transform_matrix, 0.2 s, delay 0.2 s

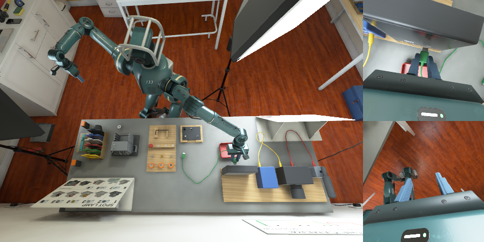R 340 -396 237, 0 0 -100, 0 -100 0, 60. L 214 747 111, 36 27 -90, 57 -82 -2, 20. Base. Camera 512 612 1143, -30 -25 -92, -56 83 -4
right matrix: 1.000 0.000 -0.002 0.340 0.000 -1.000 -0.003 -0.396 -0.002 0.003 -1.000 0.237; gripper: 0.060
left matrix: 0.741 0.569 0.357 0.214 0.503 -0.822 0.266 0.747 0.445 -0.018 -0.896 0.111; gripper: 0.020
base: 0.000 0.000 0.000

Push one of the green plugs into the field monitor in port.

left matrix: 0.740 0.569 0.359 0.225 0.506 -0.823 0.259 0.741 0.442 -0.010 -0.897 0.064; gripper: 0.000
